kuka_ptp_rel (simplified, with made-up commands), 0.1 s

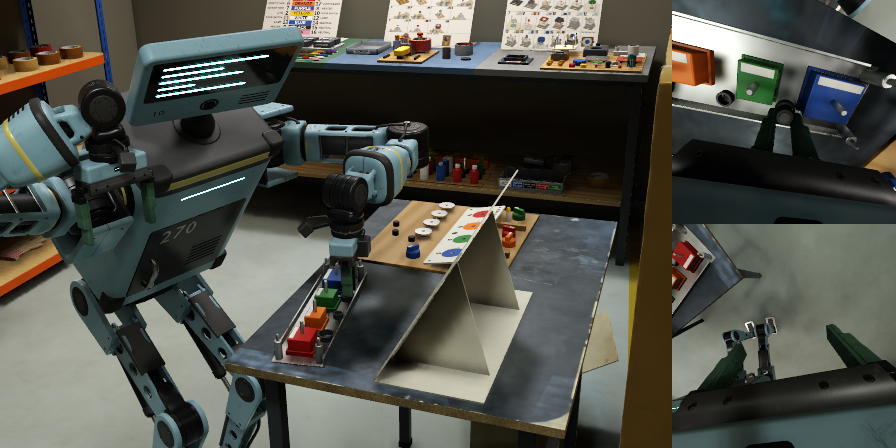R joints 168 69 -88 123 -52 115 -118, 342 -323 278, 0 0 -100, 0 -100 0, 110. L joints 127 33 -92 114 -90 89 109, 462 108 30, 0 1 -100, -47 88 0, 20. Torso joints 265. Base. Camera 1480 -999 776, -64 67 -37, 74 67 -4

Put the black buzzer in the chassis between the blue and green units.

L: GRIP(30.0)
